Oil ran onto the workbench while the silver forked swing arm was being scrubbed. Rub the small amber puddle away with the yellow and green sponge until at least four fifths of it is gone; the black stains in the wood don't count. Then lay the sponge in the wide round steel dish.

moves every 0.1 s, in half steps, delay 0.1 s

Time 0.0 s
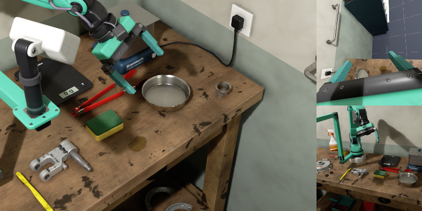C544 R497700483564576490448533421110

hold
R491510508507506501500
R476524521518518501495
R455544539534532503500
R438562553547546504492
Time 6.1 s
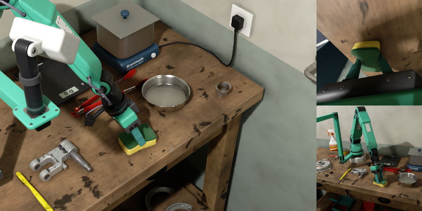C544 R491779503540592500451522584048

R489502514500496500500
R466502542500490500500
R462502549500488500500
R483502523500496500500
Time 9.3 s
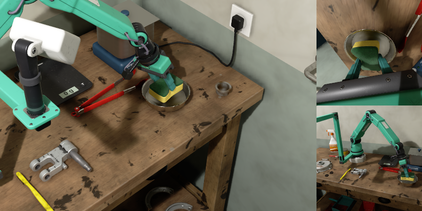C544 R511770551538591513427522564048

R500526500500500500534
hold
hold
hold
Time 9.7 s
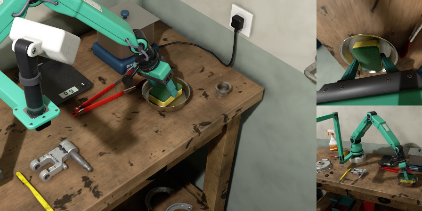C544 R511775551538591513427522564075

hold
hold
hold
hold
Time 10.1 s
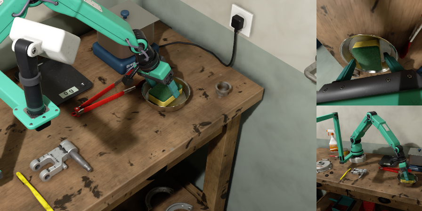C544 R511775551538591513427522564082

R490478496
R480454491500500500504
R469428489
R462414487500500497518
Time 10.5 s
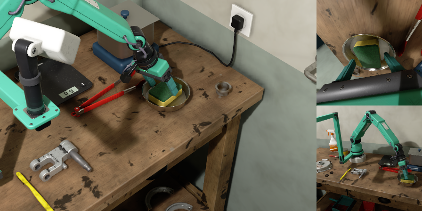C544 R509770550539591513427522564086

R458406486
R453406484501500496509
R458416486501500496500
R463432489501500496500
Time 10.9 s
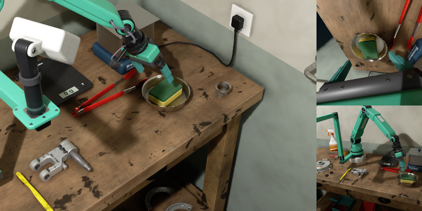C544 R502755548540590513427523564110

R477458494
R489478497
hold
hold
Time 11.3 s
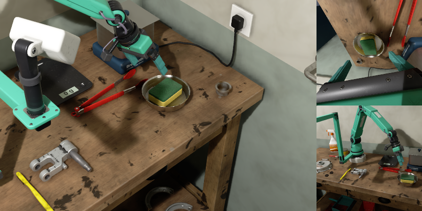C544 R498748547542590514427524564110

hold
hold
hold
hold
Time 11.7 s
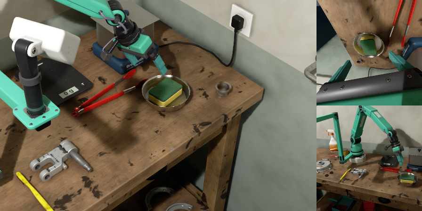C544 R498748547542590514427524564110

hold
hold
hold
hold
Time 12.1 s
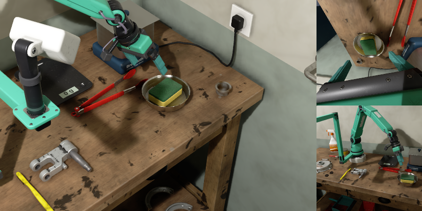C544 R498748547542590514427524564110

hold
hold
hold
hold
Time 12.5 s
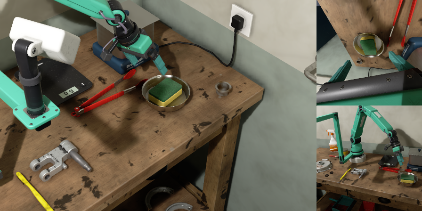C544 R498748547542590514427524564110

hold
hold
hold
hold
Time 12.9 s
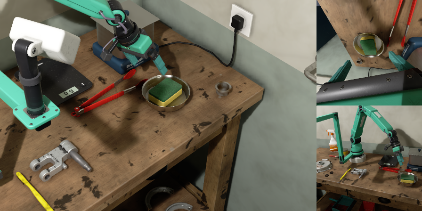C544 R498748547542590514427524564110

done
